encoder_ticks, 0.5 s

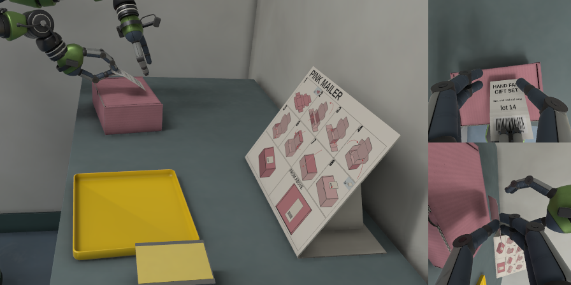R joints -42 16 74 -15 -58 27, 626 166 163, 91 32 -26, 24 9 97, 0, tips 0 -7 145, 12 6 146, -12 6 146. L joints 3 28 72 33 -80 88, 717 208 171, 32 14 -94, 15 -98 -9, 57, tips 0 38 146, 12 -36 147, -12 -36 147. Torso joints 738. Base. Camera 884 -1177 584, 4 90 -43, 100 0 9
1572,2226,2892,1875,1390,2350,0,0,-7,145,12,6,146,-12,6,146,2077,2368,2865,2428,1138,3047,57,0,38,146,12,-36,147,-12,-36,147,738,0,0,2048

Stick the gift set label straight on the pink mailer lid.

1571,2248,2855,1887,1398,2344,0,0,1,141,12,-2,142,-12,-2,143,2078,2368,2865,2429,1138,3047,58,0,38,146,12,-37,147,-12,-37,147,738,0,0,2048
